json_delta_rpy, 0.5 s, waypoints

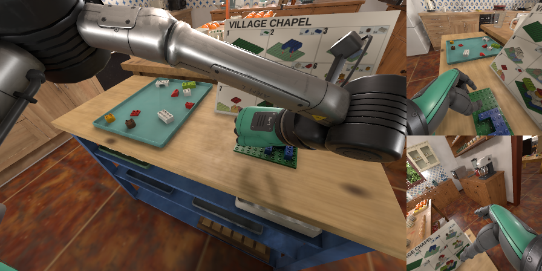R 467 -318 424, 72 43 -54, 50 -86 -1, 96, tips 15 -12 123, 21 106 124, 4 106 125, -13 107 122, -28 104 102. L 518 -7 87, 58 -11 -81, -18 -98 0, 17, tips 15 -24 124, 15 -69 126, 7 -44 74, -10 -40 66, -21 -39 60. Base. Head 16 26. Camera 228 25 336, 68 25 -69, 26 -96 -9

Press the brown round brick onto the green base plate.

{"right": {"position": {"x": 0.0, "y": -0.2, "z": 0.0}, "rotation": {"roll": 0.0, "pitch": 0.0, "yaw": -0.1}}, "left": {"position": {"x": 7.4, "y": 203.4, "z": 11.7}, "rotation": {"roll": 0.3, "pitch": 0.4, "yaw": -2.0}, "grip": 0.28, "thumb": {"thumb_x": -0.1, "thumb_y": 7.5, "thumb_z": 0.0}, "index": {"index_x": 0.0, "index_y": -8.1, "index_z": 0.0}, "middle": {"middle_x": -0.1, "middle_y": 0.0, "middle_z": -0.5}, "ring": {"ring_x": -0.1, "ring_y": -0.7, "ring_z": -0.7}, "little": {"little_x": -0.3, "little_y": 0.0, "little_z": -0.6}}, "base": {"forward": -0.1, "left": -0.1, "turn_left": 0.0}, "head": {"pan": -0.1, "tilt": 0.1}}
